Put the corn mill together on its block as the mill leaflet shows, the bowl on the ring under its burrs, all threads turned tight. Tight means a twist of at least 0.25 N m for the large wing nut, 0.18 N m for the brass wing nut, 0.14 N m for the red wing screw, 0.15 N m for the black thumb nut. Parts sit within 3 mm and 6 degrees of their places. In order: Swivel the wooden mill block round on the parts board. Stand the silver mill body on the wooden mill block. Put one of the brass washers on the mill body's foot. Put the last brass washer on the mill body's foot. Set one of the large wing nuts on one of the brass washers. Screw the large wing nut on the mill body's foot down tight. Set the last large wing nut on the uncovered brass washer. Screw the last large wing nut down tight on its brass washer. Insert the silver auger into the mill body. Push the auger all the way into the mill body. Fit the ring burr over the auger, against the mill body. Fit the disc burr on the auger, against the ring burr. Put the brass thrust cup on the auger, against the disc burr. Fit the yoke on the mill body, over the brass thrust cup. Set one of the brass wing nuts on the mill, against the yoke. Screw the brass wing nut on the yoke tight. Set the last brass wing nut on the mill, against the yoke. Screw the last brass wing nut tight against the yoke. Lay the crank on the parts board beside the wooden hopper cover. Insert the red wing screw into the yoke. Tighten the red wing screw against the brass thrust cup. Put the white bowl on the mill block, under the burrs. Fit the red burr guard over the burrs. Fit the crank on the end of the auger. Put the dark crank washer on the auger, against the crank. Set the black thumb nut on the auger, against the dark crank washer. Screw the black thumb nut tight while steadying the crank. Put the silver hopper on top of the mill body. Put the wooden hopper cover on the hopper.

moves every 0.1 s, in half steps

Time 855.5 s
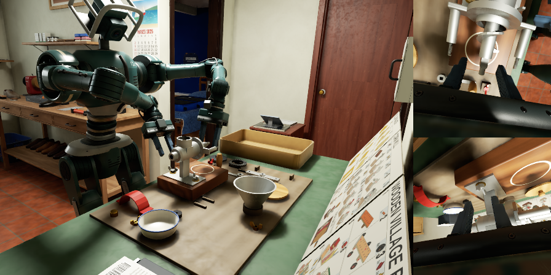C516 R467586488541574447580498560033e431522447 L503582499481595476419499559052e511513585

L499500497500500500495
hold
L500500500500500500495
hold
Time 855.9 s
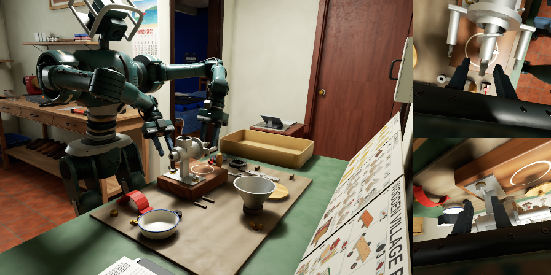C516 R467586488541574447580498560033e431522447 L503582499481595476419499559041e511513585

L500500500500500500495
hold
L500500500500500500495
hold
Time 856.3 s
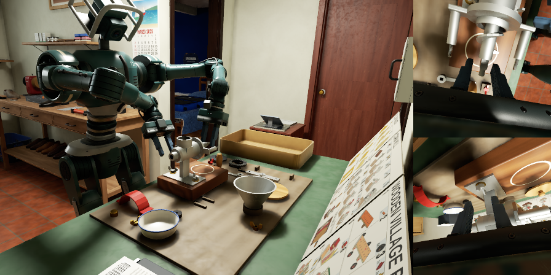C516 R467586488541574447580498560033e431522447 L503582498481595476419499559032e511513585

L500500500500500500495
hold
L500500500500500500495
hold
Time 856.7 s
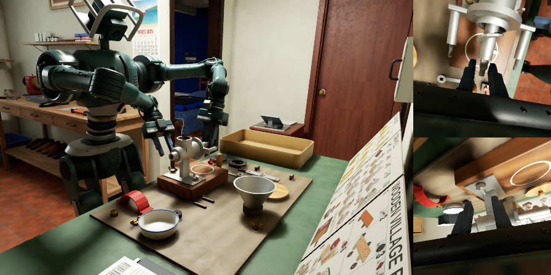C516 R467586488541574447580498560033e431522447 L503582498481595476419499559021e511513585

L500500500500500500495
hold
L498500499
L494500495
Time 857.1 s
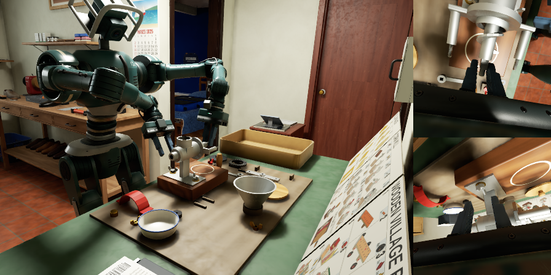C516 R467586488541574447580498560033e431522447 L503582498481595476419499559016e511513585

L490500488
L490500486
L490500486
L490500486
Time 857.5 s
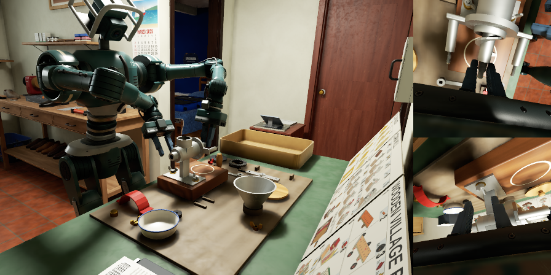C516 R467586488541574447580498560033e431522447 L501582496481595476419499559016e511513582

L490500486
L490500486
L490500486
L494500490
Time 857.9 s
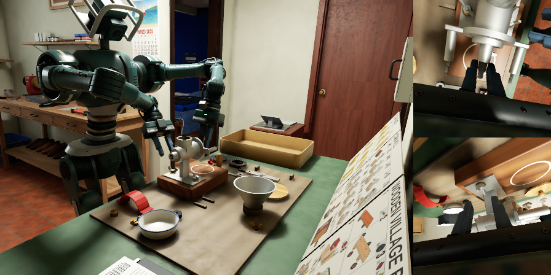C516 R467586488541574447580498560033e431522447 L499582493481595476419499559016e510513579

hold
hold
hold
L495500493
L490500488
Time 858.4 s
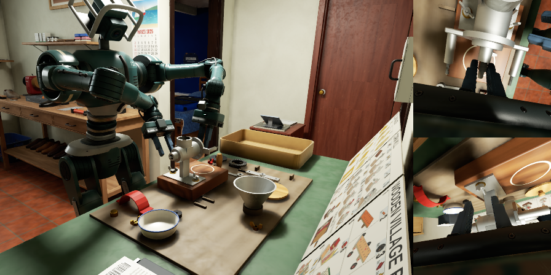C516 R467586488541574447580498560033e431522447 L498582492481595476419499559016e510513578

L487500482
L488500485
L495500493
L503500504
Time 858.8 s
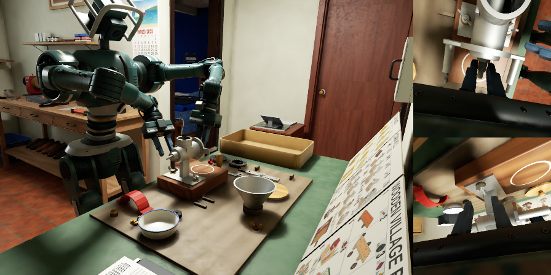C516 R467586488541574447580498560033e431522447 L496581489481595476419499559016e510513576

L504500505500500500495
L503500504
L500500500500500500496
hold
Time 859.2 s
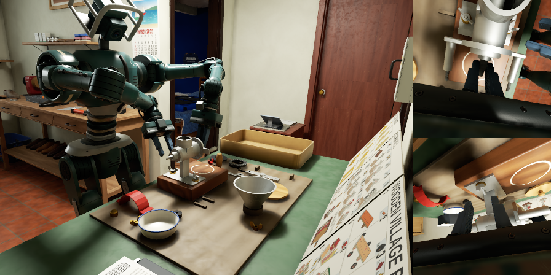C516 R467586488541574447580498560033e431522447 L497581490481595476419499559011e510513576

hold
L497502496
L495502493500500500497
L493502492500500500505
L493502492
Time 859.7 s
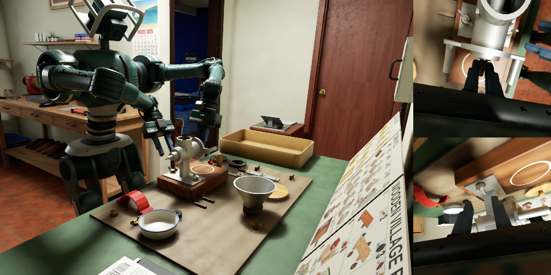C516 R467586488541574447580498560033e431522447 L496581489481595476419499559012e510513576

hold
L497502496
hold
hold
L497502496500500500512
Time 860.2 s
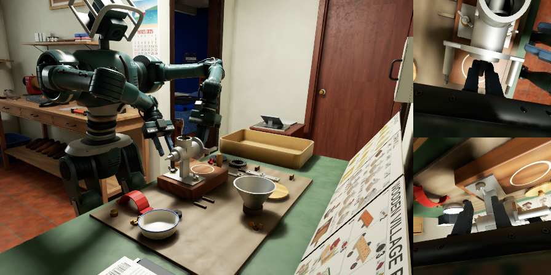C516 R467586488541574447580498560033e431522447 L496581489481595476419499559011e510513575

hold
hold
hold
L503486504
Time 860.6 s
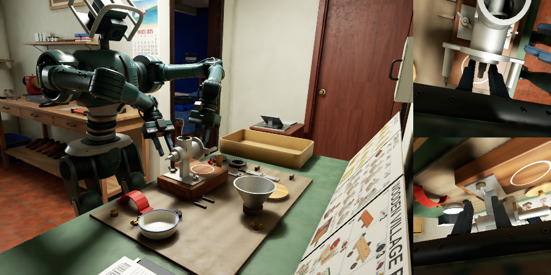C516 R467586488541574447580498560033e431522447 L495582488481595476419499559023e510513575

L507464508
L511448513
L512442515
L507456513
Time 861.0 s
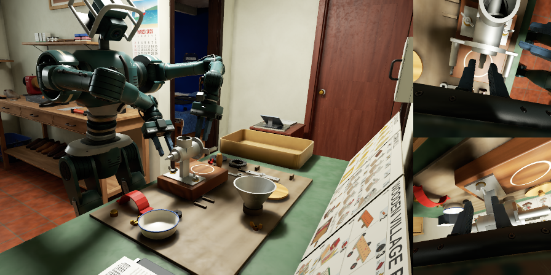C516 R467586488541574447580498560033e431522447 L497573491481595476419499559023e510509578

L503476506
hold
hold
hold
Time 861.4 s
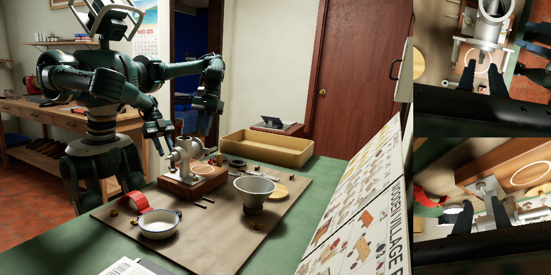C516 R467586488541574447580498560033e431522447 L498570492481595476419499559023e510508579

L517486516504496500508
L533480535510490498532e499480520
L556506556520482497500e500484522
L571544571528474494540
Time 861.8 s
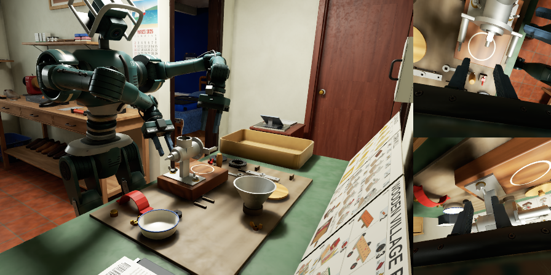C516 R467586488541574447580498560033e431522447 L506570500485597484414495551047e509505582

L581564578533470493537
L581566578532468490540
L581566578532468487535
L580566580532468487500
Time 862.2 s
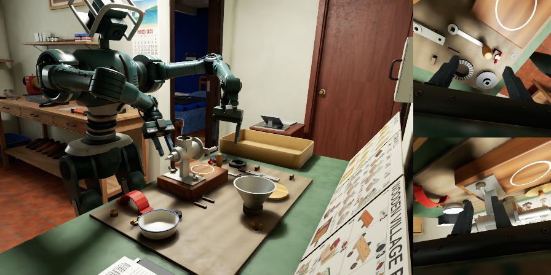C516 R467586488541574447580498560033e431522447 L523583516493600504404493528083e510508584

L581564578530468486500e501514494
L575562573526470484500
L555566558520480488500
L528564537511490492500
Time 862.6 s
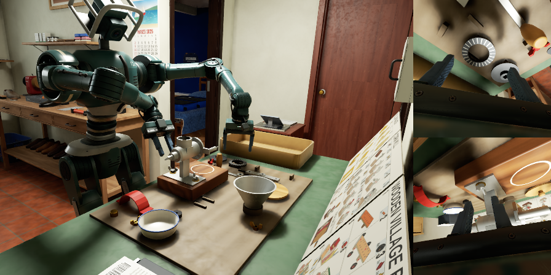C516 R467586488541574447580498560033e431522447 L536597530500598520400498510095e511513583

L511542517505496496500
hold
hold
hold
hold
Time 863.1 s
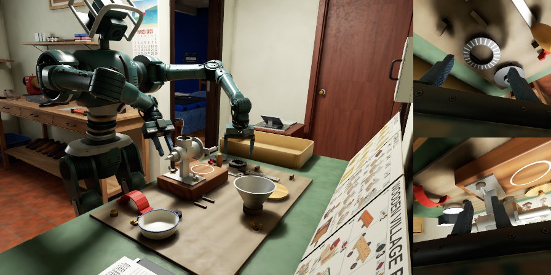C516 R467586488541574447580498560033e431522447 L537600531501598521400499508095e511515583

L501520503
L503538508
L502542510
L503534508
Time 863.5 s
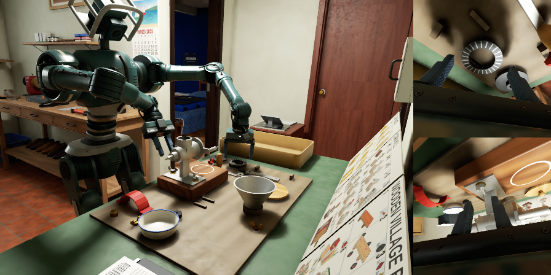C516 R467586488541574447580498560033e431522447 L538606533501598521400499508095e511518582

L502530505
L499528506
L501516503
hold
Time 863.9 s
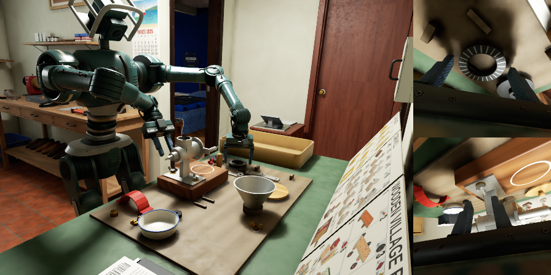C516 R467586488541574447580498560033e431522447 L538611534501598521400499509095e511521582

L500500500
hold
L500500500500500500494
hold
L500500500500500500494
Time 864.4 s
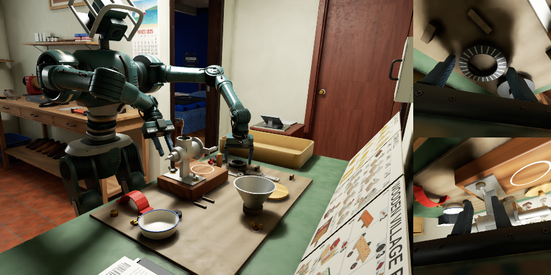C516 R467586488541574447580498560033e431522447 L538611534501598521400499509090e511521582

L500500500500500500494
hold
L500500500500500500494
hold
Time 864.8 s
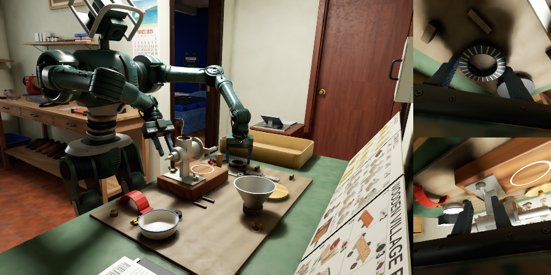C516 R467586488541574447580498560033e431522447 L538611534501598521400499509079e511521582

L500500500500500500494
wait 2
L500494500
L500482500
L500470500
L500466500
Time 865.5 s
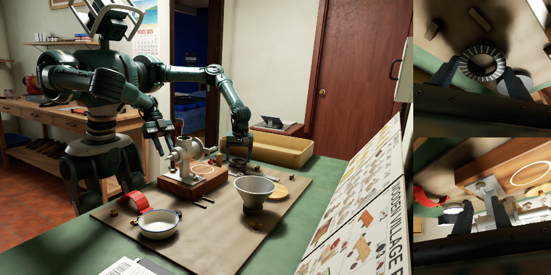C516 R467586488541574447580498560033e431522447 L538609534501598521400499509079e511519583

L500474500
L500488500
L500496500
hold
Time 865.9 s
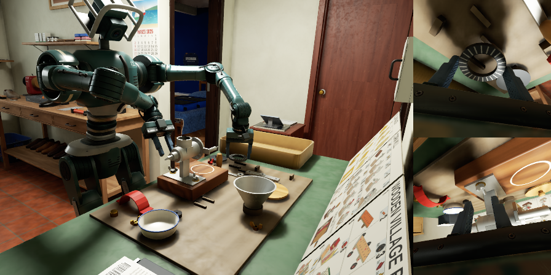C516 R467586488541574447580498560033e431522447 L538605534501598521400499509079e511518584

hold
L495460493493500505500
L485424485484498514500
L472402472471496525500e498466542
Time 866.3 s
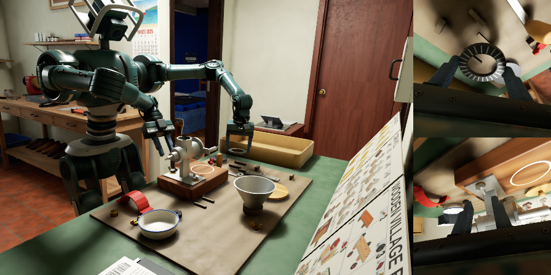C516 R467586488541574447580498560033e431522447 L536595532494599514401493508079e511515587

L459408465463496537500e497480546
L455418456455496542500e497496546
L454432458454494544500
L455444456455494542500
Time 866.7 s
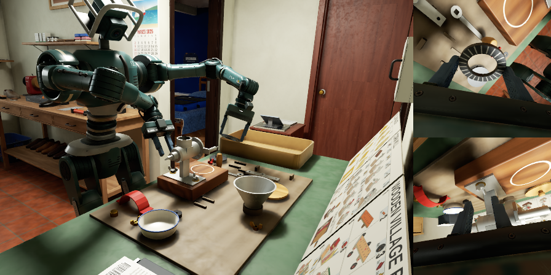C516 R467586488541574447580498560033e431522447 L528581524469594487405470510079e510513596

L454456458454494541500
L457468457454494541500
L458476460454494541500
L460486461454494541500
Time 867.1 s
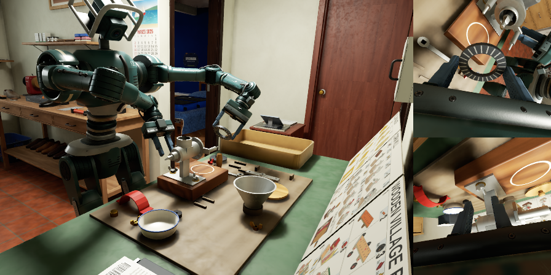C516 R467586488541574447580498560033e431522447 L517573514443568454418446521079e510521602

L460496461454494541500
L461512462454492541500
L461524462455492539500
L463532463459492535500e489572487
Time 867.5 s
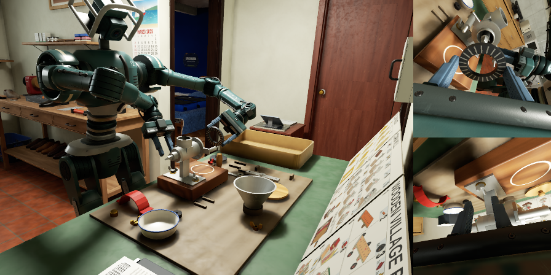C516 R467586488541574447580498560033e431522447 L509576506431531434435434537079e508536603

L462532460466494527500
L461522453479496518500
L460510447491498509500
L459500445
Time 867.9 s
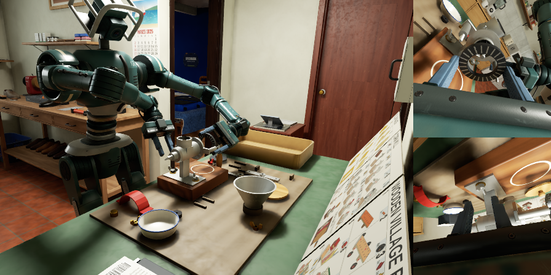C516 R467586488541574447580498560033e431522447 L502580498431515429441432544079e506546598

L460500447
L475498466
hold
hold
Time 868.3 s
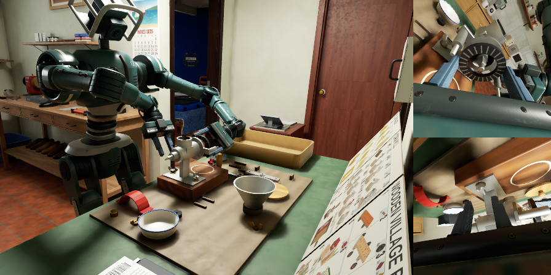C516 R467586488541574447580498560033e431522447 L497580491431515429441432544079e506547594

hold
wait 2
L493500492
L488502485
L485502481
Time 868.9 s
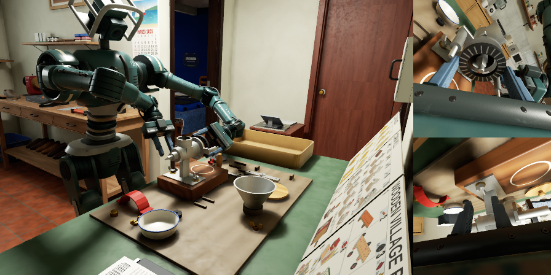C516 R467586488541574447580498560033e431522447 L496580489431515429441432544079e506548593

L489502483
L490500486
L489500487
L493498492
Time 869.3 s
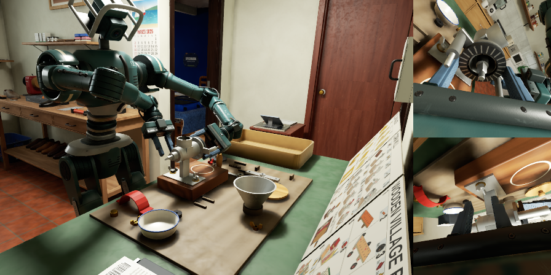C516 R467586488541574447580498560033e431522447 L493580486431515429441432544079e506548591

hold
hold
L500500500
L500500500500502500513
hold
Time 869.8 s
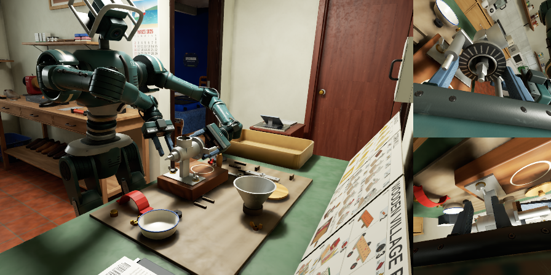C516 R467586488541574447580498560033e431522447 L493580486430515430441432544082e506548591

L500500500500500500500
hold
L504500502
L518496516
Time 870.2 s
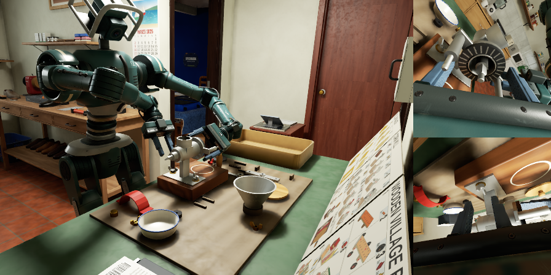C516 R467586488541574447580498560033e431522447 L493580486430515430441432544092e506548591

L533494533e504486518
L540492544
L540492541
L526494525
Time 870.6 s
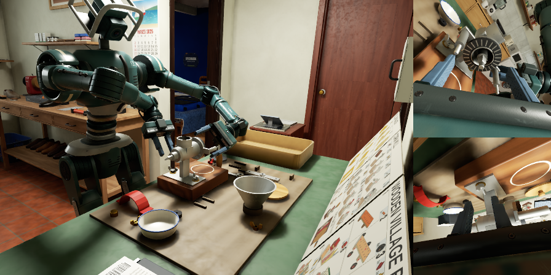C516 R467586488541574447580498560033e431522447 L501579493431515430441432544092e507546595

L509498509
hold
hold
L518500525505502491496
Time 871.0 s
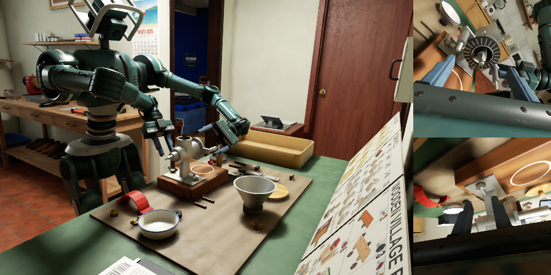C516 R467586488541574447580498560033e431522447 L502579495430515430441432544092e507546595

L534502552507502481485
L535510568516504465500
L520522569523508451484
L514526568528510442500
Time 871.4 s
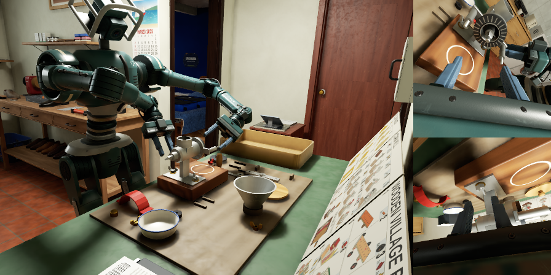C516 R467586488541574447580498560033e431522447 L508582508436543436425446539066e508538604

L513528570528512442487
L515526571529516445500e497442537
L517524572530518446488
L518522570533518445500
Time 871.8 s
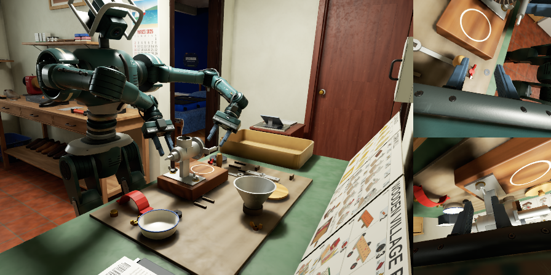C516 R467586488541574447580498560033e431522447 L511587523454577455413471540045e507526613

L518522573534520448500
L520520574536522449500
L519520575538522452500
L520518574539524455500
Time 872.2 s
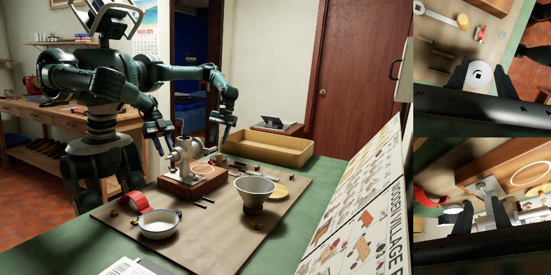C516 R467586488541574447580498560033e431522447 L515591539481597482413491549045e506519617

L518520568537522459500
L514534550527516469500e502490492
L508546529516510482500
L503534511
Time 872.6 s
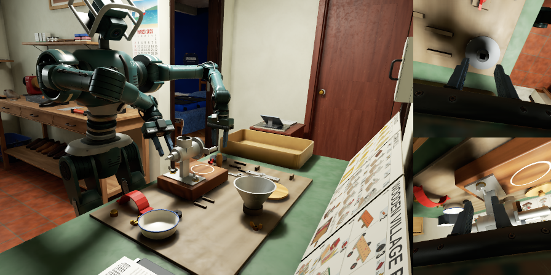C516 R467587488541574447580498560033e431522447 L518597547498600500418499557045e506517617

hold
L500502500
hold
L500504500
L498520499500502500500
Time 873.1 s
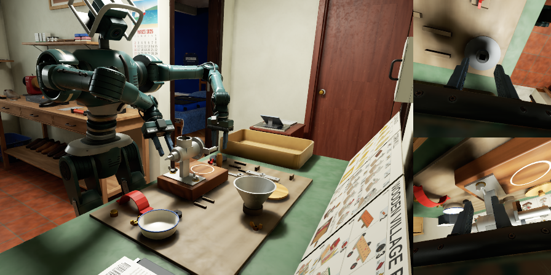C516 R467586488541574447580498560033e431522447 L518599548499600500418499557045e506518617

L496538500500504500500
L496542500
L500536500
L501530498
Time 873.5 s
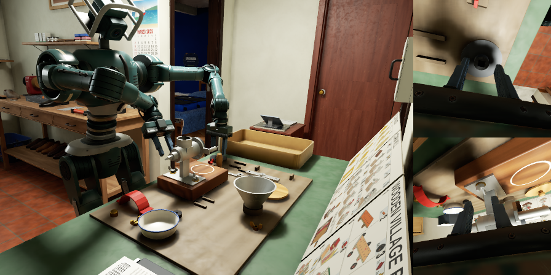C516 R467586488541574447580498560033e431522447 L517607548499600500419499559045e507521615

L500526500
L500516500
hold
hold
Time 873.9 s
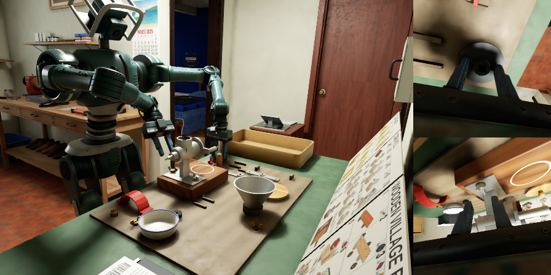C516 R467586488541574447580498560033e431522447 L517610548499600500419499559045e507522614

L500500500502500501493
hold
L500500500500500500493
L500500500498500499493
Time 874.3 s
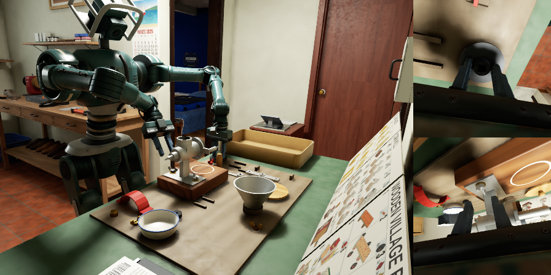C516 R467586488541574447580498560033e431522447 L517610548499600501419498559035e507522614

L500500500500500500493
L500500500500500500493
L498500499500500500493
hold
